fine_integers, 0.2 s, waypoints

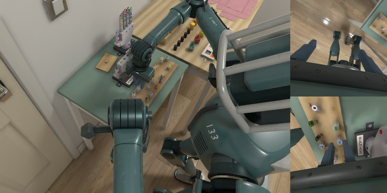R 384 -228 76, 0 0 -100, 96 -29 0, 23. L 316 156 310, 0 0 -100, 0 -100 0, 110. Base. Camera 259 336 877, 9 -53 -84, -97 -25 5
38402,-22841,7597,25244,18644,57,2281,31623,15580,31036,31401,16,3,11000,0,0,0

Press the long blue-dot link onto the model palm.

38509,-23122,4709,25243,18640,41,2281,31635,15566,31032,31402,10,0,11000,-9,-4,0
